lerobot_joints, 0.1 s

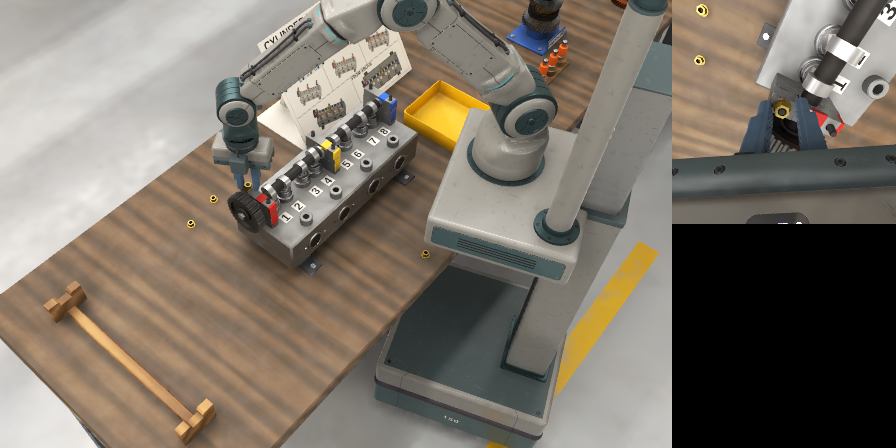R joints -32 37 -3 93 2 50 107, 534 279 203, 0 -1 -100, -98 -20 0, 22. Torso joints 594. Base. Camera 25 1101 1312, 22 -57 -80, -93 -36 0
{"j1.pos": -32.4, "j2.pos": 37.2, "j3.pos": -2.6, "j4.pos": 93.2, "j5.pos": 1.8, "j6.pos": 49.9, "j7.pos": 107.4, "grip.pos": 20, "t1.pos": 593.6, "forward.pos": 0.0, "left.pos": 0.0, "turn_left.pos": 0.0}

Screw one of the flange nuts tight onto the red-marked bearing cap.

{"j1.pos": -27.2, "j2.pos": 37.4, "j3.pos": 4.4, "j4.pos": 92.9, "j5.pos": -3.3, "j6.pos": 50.5, "j7.pos": 82.6, "grip.pos": 20, "t1.pos": 593.6, "forward.pos": 0.1, "left.pos": 0.0, "turn_left.pos": 0.0}
